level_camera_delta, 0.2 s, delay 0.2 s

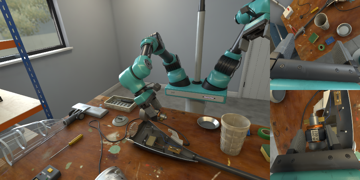R 50 383 593, 51 82 -24, -49 5 -87, 50. L 474 132 634, -47 66 -59, -27 53 81, 94. Camera 540, -5 41 91, 99 11 0

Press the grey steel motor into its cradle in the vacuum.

R467539455501500501490 L500500500
